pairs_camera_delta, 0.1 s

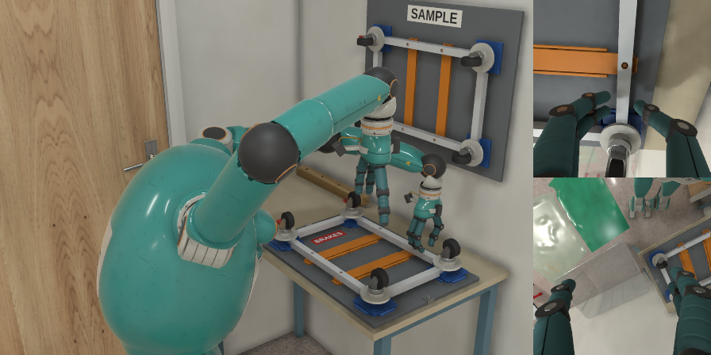R 213 48 1194, 3 93 38, -11 -37 92, 126, tips 0 -75 146, 12 74 147, -12 74 147. L 447 187 1693, 1 93 37, 84 -21 50, 31, tips 0 25 145, 12 -24 147, -12 -24 147. Base. Camera 1691, -3 -93 -38

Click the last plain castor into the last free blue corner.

R: position x=+0 y=+0 z=+0 | L: position x=+0 y=+4 z=+2 grip=+1 thumb thumb_x=+0 thumb_y=+0 thumb_z=+0 index index_x=+0 index_y=+0 index_z=+0 middle middle_x=+0 middle_y=+0 middle_z=+0
